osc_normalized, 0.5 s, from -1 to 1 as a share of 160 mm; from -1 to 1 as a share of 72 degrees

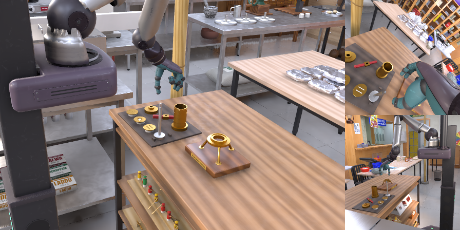R 446 188 224, 0 0 -100, 100 7 0, 62, tips 15 8 124, 24 85 126, 6 86 125, -10 40 66, -22 39 60. Base. Camera -172 -894 750, 46 77 -45, 87 -49 5

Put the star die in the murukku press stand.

[-0.136, 0.543, -0.499, -0.002, -0.001, 0.021, -0.31, 0.000, 0.000, 0.000, 0.000, 0.000, 0.000, 0.000, 0.000, 0.000, 0.000, 0.000, 0.000, 0.000, 0.000, 0.000, 0.000, 0.000, 0.000]
